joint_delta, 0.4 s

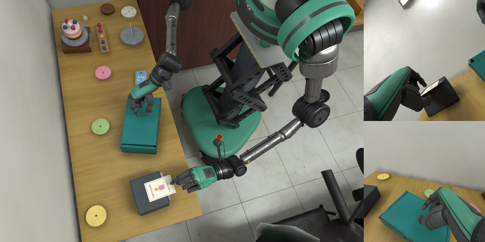R joints 56 7 -73 83 14 -69 98, 539 132 927, 15 41 -90, 96 -28 3, 7, tips 15 31 125, 15 62 125, 6 44 74, -10 40 66, -21 39 60. L joints -14 27 10 88 -6 22 34, 505 407 882, 84 -3 -53, -53 1 -85, 14, tips 15 -26 124, 16 -67 126, 7 -43 74, -10 -40 66, -21 -39 59. Torso joints 331. Base. Camera 602 552 1792, -20 -36 -91, -93 36 6

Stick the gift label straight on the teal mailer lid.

R486475480446476536519499t500500500i500501500m500500499r500500499l500500500 L545490488457480512504488t500493500i501511500m500500500r500500499l500500500
